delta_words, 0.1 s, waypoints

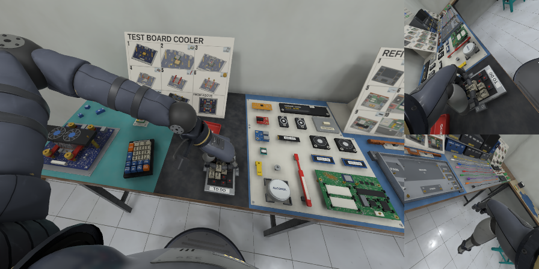R 701 328 -127, 0 100 0, 92 0 39, 96, tips 15 -12 123, 21 106 124, 4 106 125, -13 107 122, -28 104 102. L 53 450 222, 0 100 0, -99 0 13, 5, tips 18 -32 107, 19 -60 108, 7 -45 64, -10 -42 57, -22 -41 52. Base. Camera 1335, 0 78 62, 100 0 0

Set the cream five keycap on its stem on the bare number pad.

R left 1 tipaway 0 L left 1 down 7 away 1 ccw 1 close 5t500497499i500504498m500500500r500500500l501501501 B500500500
